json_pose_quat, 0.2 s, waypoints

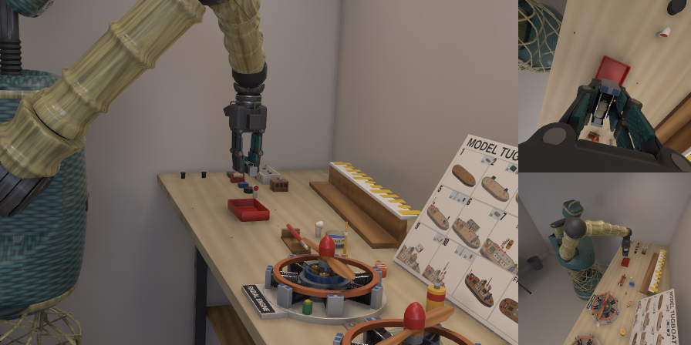R 576 101 130, 0 0 -100, 98 22 0, 27. Camera 288 -1454 457, 20 96 -21, 98 -19 4
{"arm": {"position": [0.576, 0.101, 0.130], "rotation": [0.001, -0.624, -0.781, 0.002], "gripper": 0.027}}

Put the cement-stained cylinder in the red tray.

{"arm": {"position": [0.579, 0.115, 0.127], "rotation": [0.004, -0.662, -0.749, -0.002], "gripper": 0.021}}
